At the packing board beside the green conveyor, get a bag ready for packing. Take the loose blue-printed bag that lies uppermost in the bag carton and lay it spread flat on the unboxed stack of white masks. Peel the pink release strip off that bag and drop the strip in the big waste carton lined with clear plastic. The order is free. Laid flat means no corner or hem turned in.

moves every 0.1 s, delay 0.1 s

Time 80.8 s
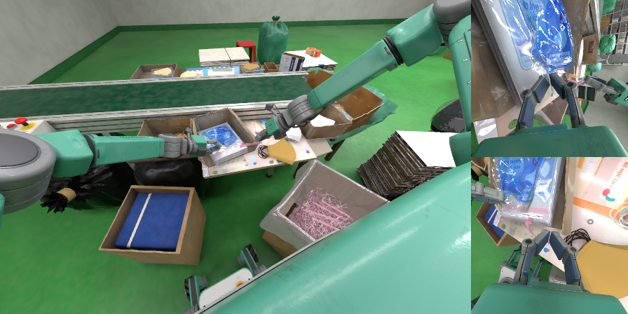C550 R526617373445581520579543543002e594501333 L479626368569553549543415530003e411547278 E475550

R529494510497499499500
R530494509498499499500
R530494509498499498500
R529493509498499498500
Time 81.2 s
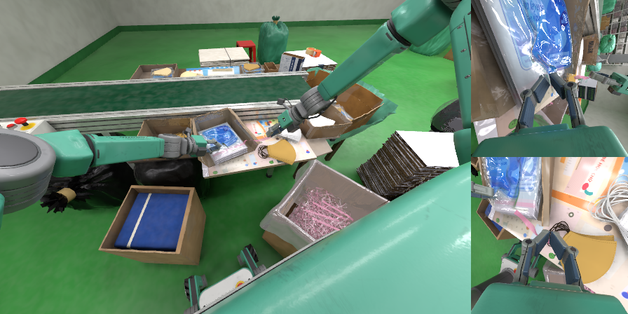C550 R539615378446583515579544542002e590496331 L479626368569553549543415530003e411547278 E475550

R529491508498500497500e497496499
R531488506500500496500e499492496
R531485504501501495500e498489494
R530482502502503494500
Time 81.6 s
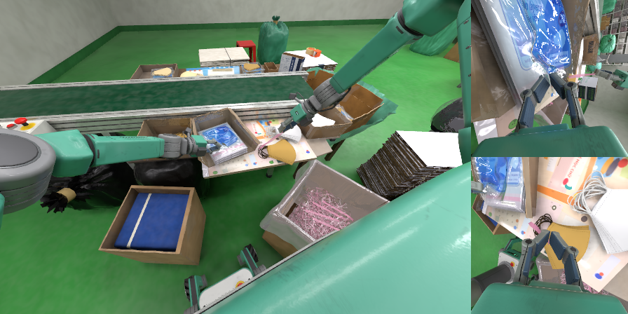C550 R553611381450585513581541542002e590491329 L479626368569553549543415530003e411547278 E475550

R529479500503503493500
R528478499503503492500
R526479499503504492500
R519483499502503494500
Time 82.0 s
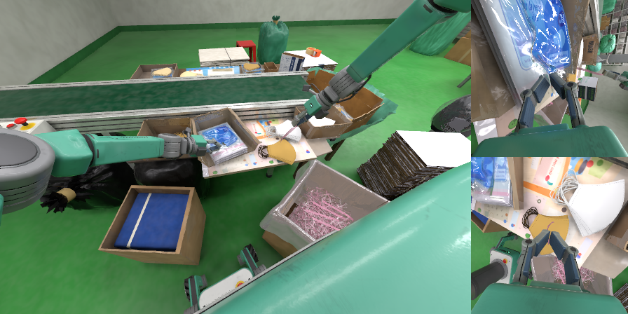C550 R565603382460589519587531540002e590482323 L479625368569553549543415530003e411547278 E475550

R512489499502502496500
R506495499
hold
R500498499
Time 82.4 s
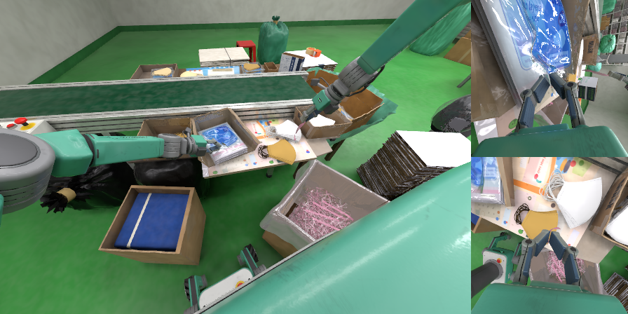C550 R570599382464591522589526538002e589479321 L479626368569553549543415531003e411547279 E475550

hold
hold
hold
hold
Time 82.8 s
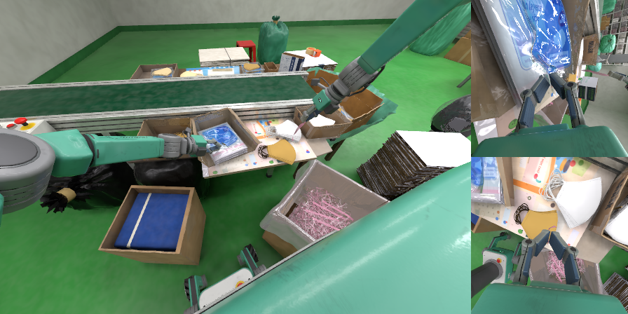C550 R570599382464591522589526538002e589479321 L479626368569553549543415531003e411547278 E475550

hold
hold
hold
hold
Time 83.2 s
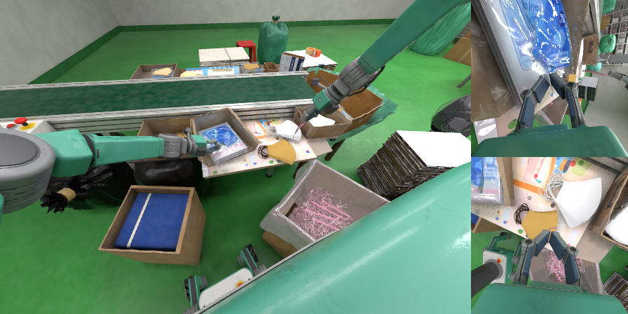C550 R570599382464591522589526538002e589479321 L479626368569553549543415530003e411547278 E475550

R502499495500499498500
R506500490501499496500
R513501483502498493500
R520502476503496490500
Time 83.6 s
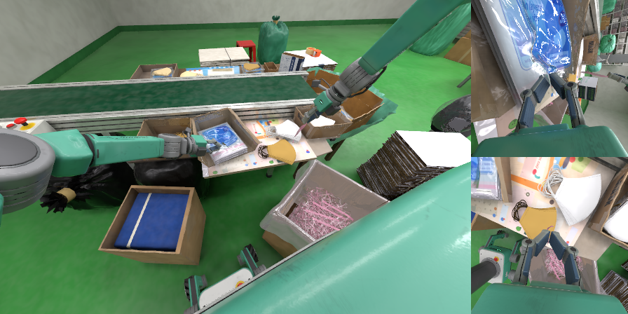C550 R573600378469592523589520540002e589478319 L479626368569553549543415531003e411547278 E475550

R525504469503495487500
R529505465503495485500
R531506463504494484500
R531507462504494484500
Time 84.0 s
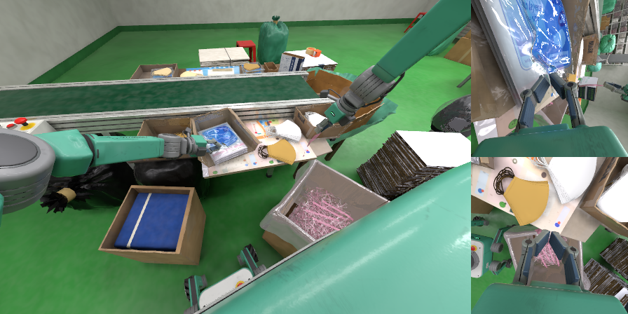C550 R585603365487596526588499548002e594474314 L479626368569553549543415530003e411547278 E475550

R531510461503494485500
R531513462503494485500
R529518464502495486500
R527523465501496488500
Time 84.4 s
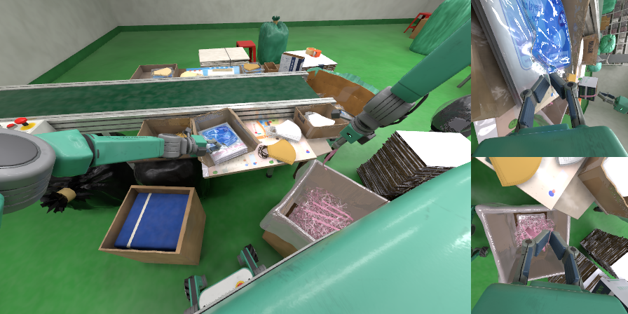C550 R599610349505595530581479555002e604476311 L479626368569553549543415530003e411547279 E475550

R524529467500497490500e527529510
R522534470500498492500e528536512
R520537473499498494500e527541512
R518538475499498496500e526543509
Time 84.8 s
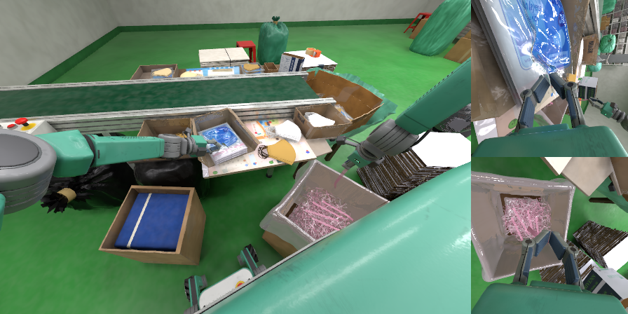C550 R608625336515594530575470558002e617490314 L479626368569553549543415531003e411547279 E475550

R514533478499499497500
R511527481499499497500
R508518487
R505510492500500499500
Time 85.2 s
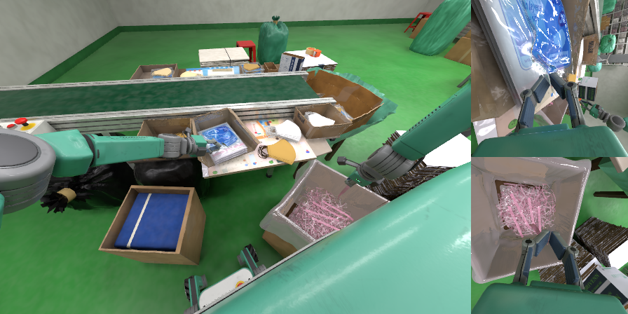C550 R614637329518594529573467560002e625504315 L479626368569553549543415531003e411547279 E475550

R502504496
R500500498500500500540
R500498499500500500540
R500497499500500500540
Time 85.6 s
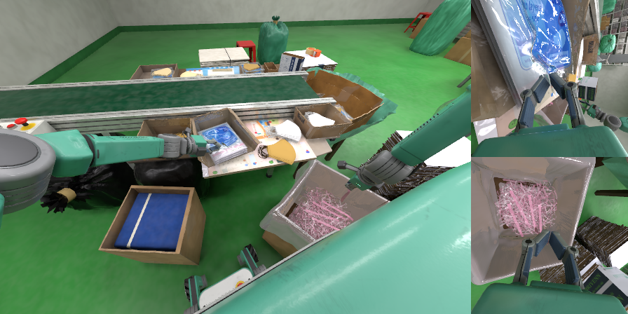C550 R614639328518594529573467560003e626506315 L479626368569553549543415531003e411547279 E475550

R499497499500500500540
R499498499500500500532
hold
hold
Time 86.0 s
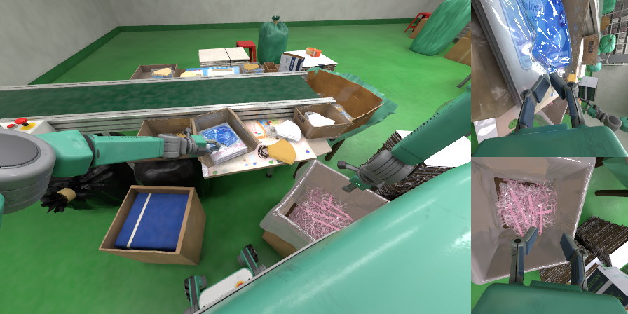C550 R614639328518594529573468560050e626505315 L479626368569553549543415531003e411547279 E475550

hold
hold
hold
hold
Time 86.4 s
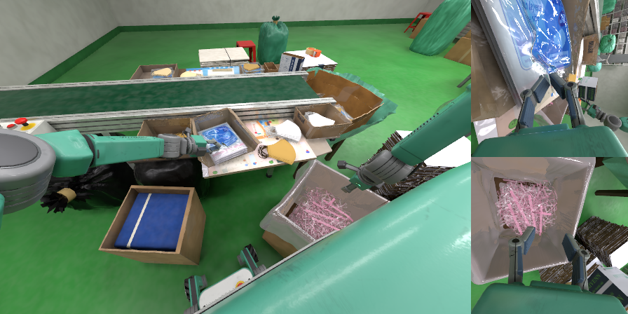C550 R614639328518594529573468560050e626505315 L479626368569553549543415531003e411547279 E475550

hold
hold
R497495502500498499500
R493492507501496499500
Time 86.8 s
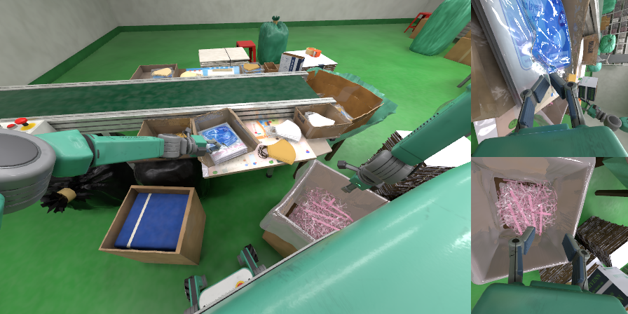C550 R614638329518594529572467561050e625505316 L479626368569553549543415530003e411547279 E475550

R487487514501492499500
R482481520502488499500
R478476525502485498500
R474474529502483498500
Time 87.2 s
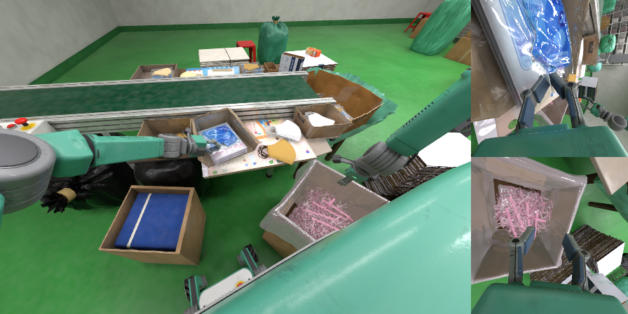C550 R607631337515593534561464571050e617498318 L479626368569553549543415531003e411547279 E475550

R473473531503482498500
R473474531503482498500
R473476528503482498500
R472479525504482498497
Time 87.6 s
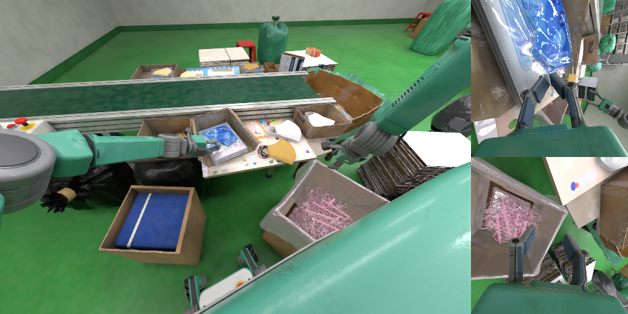C550 R595621350508591540539460583050e605488320 L479626368569553549543415531003e411547279 E475550

R472483523505482499497
R472485521505482500500
R472487519506482500500
R472489517506482500495
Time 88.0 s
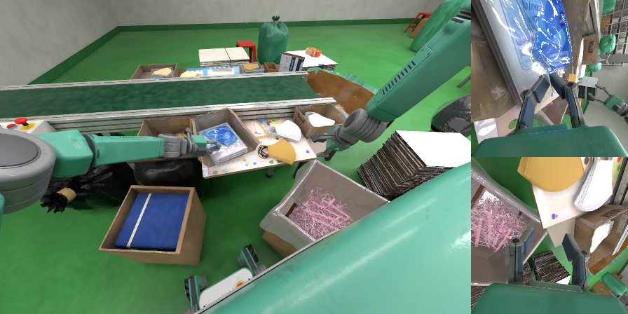C550 R583615360497588548515453587047e601485320 L479626368569553549543415531003e411547279 E475550

R472492515506482501500
R472493513506482501500e504507504
R472494512507483501500e504509505
R472495512507483501496e507512504
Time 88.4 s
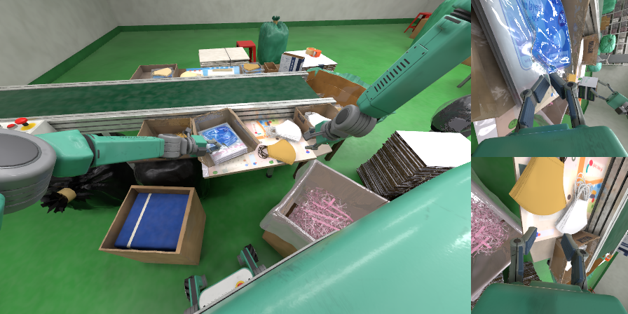C550 R571613366483583553492445583045e602487321 L479626368569553549543415530003e411547279 E475550

R472497510507483502500e510515504
R472497509507483502500e511517505
R472497509507483502500e512518505
R472498509507483502496
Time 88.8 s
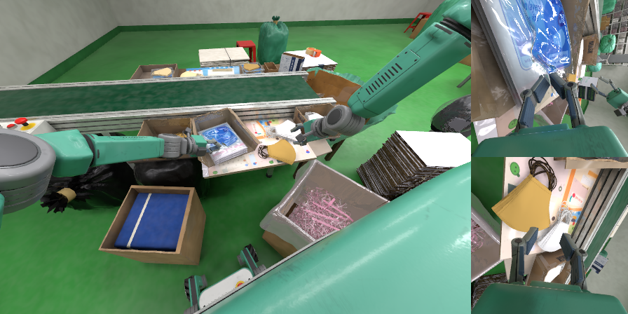C550 R559613371467577555474437573041e606493323 L479626368569553549543415531003e411547279 E475550

R472498509507483502500
R472498508507483502500
R471498508507483502500
R471499507507483502496
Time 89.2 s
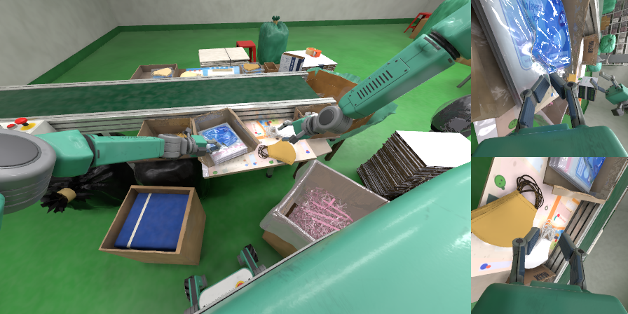C550 R546613375452571552459429558037e609501325 L479626368569553549543415531003e411547279 E475550

R472499506507483503500
R473499504507483503500
R474501502507483503500
R474502500507483504500
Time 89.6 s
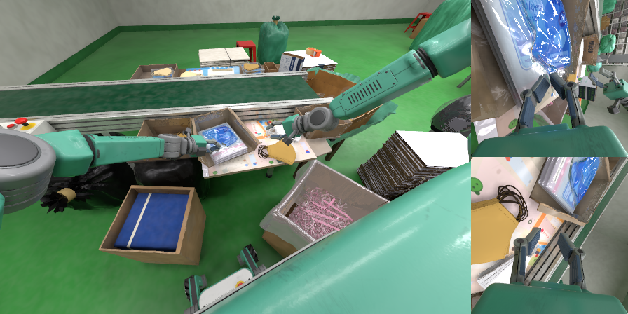C550 R534614378437564544449423538033e615513327 L479626368569553549543415531003e411547279 E475550

R477502498506485504500
R479502495506487504500
R480502494505488504500
R483502493503491503500
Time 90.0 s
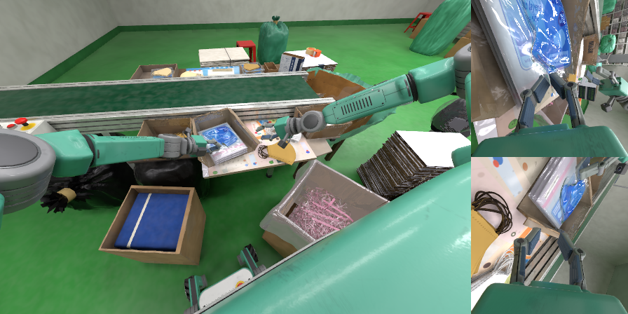C550 R525616377425556535447417520033e623532324 L479626368569553549543415531003e411547278 E475550

R491501495503494502500
R493498495503495502500
R494499496503495501500
R490499495502495502500
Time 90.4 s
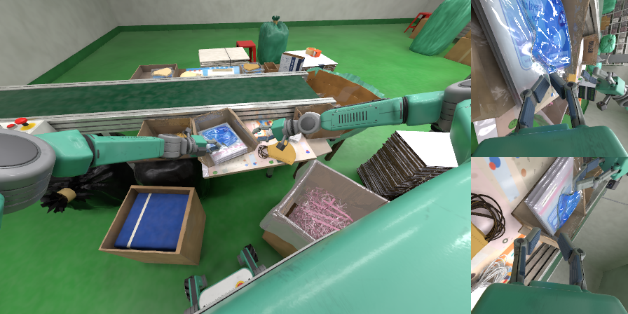C550 R522617377421554531447416512033e627546320 L479626368569553549543415530003e411547278 E475550

R485501494503493503500
R481503492505489504500
R480503492505487504500
R484502494504490504500
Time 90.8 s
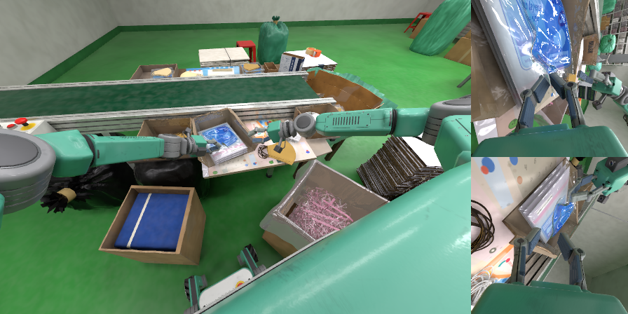C550 R515619374415548521451413500033e625558319 L479626368569553549543415531003e411547278 E475550

R490500496503494503500
hold
hold
hold
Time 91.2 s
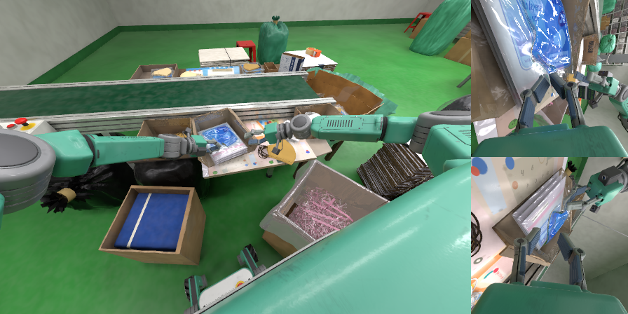C550 R513620373413545518453412496033e624562318 L479626368569553549543415531003e411547278 E475550

hold
R495500500500500500497
R491502502501500500493
R486505503
R484506504500500499489
R482507504
